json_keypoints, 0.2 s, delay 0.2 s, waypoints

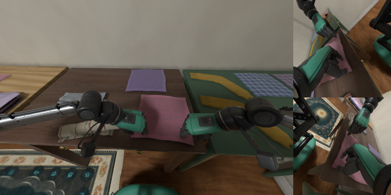R 355 -151 804, 6 0 -100, 12 99 0, 17, tips 15 25 124, 16 70 125, 6 44 75, -10 40 66, -21 39 60. L 366 56 802, 15 -1 -99, -1 100 -1, 17, tips 15 -24 125, 15 -69 126, 7 -44 75, -10 -40 66, -22 -39 60. Base. Head 3 32. Camera 196 5 1192, 69 4 -72, 5 -100 -1
{"right": {"points": [348.3, -150.2, 923.5, 352.9, -169.0, 803.6, 357.4, -132.4, 803.7], "thumb": [15.0, 24.7, 124.0], "index": [15.5, 69.5, 125.4], "middle": [6.3, 43.7, 74.6], "ring": [-9.9, 40.1, 66.4], "little": [-21.5, 39.4, 60.0]}, "left": {"points": [348.5, 56.8, 920.9, 366.2, 74.3, 802.0, 366.6, 37.0, 802.4], "thumb": [15.2, -24.1, 124.5], "index": [14.8, -69.3, 125.5], "middle": [6.5, -43.5, 74.6], "ring": [-9.6, -40.4, 66.2], "little": [-21.6, -39.0, 59.9]}, "base": [0.0, 0.0, 0.000], "head": [0.052, 0.557]}

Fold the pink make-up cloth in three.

{"right": {"points": [348.3, -147.3, 913.1, 349.0, -166.3, 793.2, 354.8, -129.9, 793.1], "thumb": [15.0, 24.6, 123.6], "index": [15.4, 69.8, 125.5], "middle": [6.3, 43.7, 75.0], "ring": [-9.8, 40.2, 66.5], "little": [-21.0, 38.5, 59.4]}, "left": {"points": [347.8, 58.4, 912.2, 365.0, 74.7, 793.1, 366.7, 37.6, 794.1], "thumb": [15.1, -24.2, 124.5], "index": [15.4, -69.6, 124.8], "middle": [6.5, -43.5, 74.9], "ring": [-9.7, -39.7, 65.7], "little": [-20.4, -39.0, 59.4]}, "base": [-0.1, -0.4, 0.000], "head": [0.049, 0.559]}
